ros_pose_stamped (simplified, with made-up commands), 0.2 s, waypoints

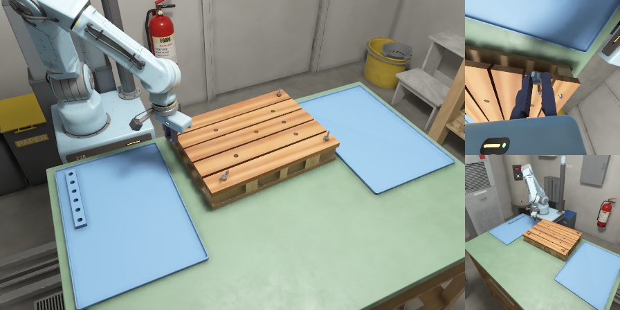R 416 213 117, 0 0 -100, -88 -48 0, 16. Base. Camera 1233 39 821, -66 30 -69, 41 91 0
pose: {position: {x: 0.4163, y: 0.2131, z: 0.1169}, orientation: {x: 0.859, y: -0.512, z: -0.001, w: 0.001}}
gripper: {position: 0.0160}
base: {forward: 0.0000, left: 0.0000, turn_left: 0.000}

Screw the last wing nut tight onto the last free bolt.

pose: {position: {x: 0.3790, y: 0.2519, z: 0.1169}, orientation: {x: 0.970, y: -0.242, z: -0.001, w: 0.001}}
gripper: {position: 0.0113}
base: {forward: 0.0000, left: 0.0007, turn_left: 0.000}
